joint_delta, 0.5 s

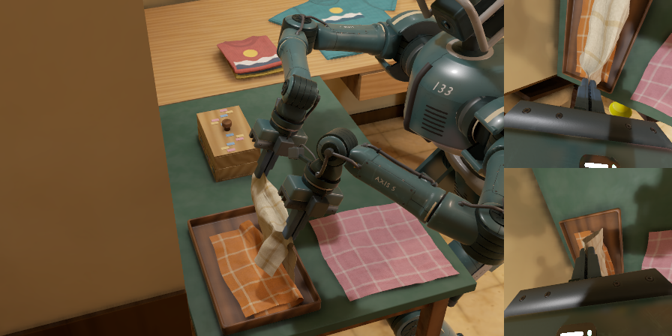R joints 103 5 -89 79 -101 88 -16, 535 48 164, 41 0 -91, -91 0 -41, 2. L joints 96 52 -80 103 78 -88 -40, 537 248 167, 42 1 -91, -91 0 -42, 2. Torso joints 258. Base. Camera 835 1088 1062, -20 -75 -63, -96 28 -3

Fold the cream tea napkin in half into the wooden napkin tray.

R481428471317439416404498 L472443499355430588420498 B500500500
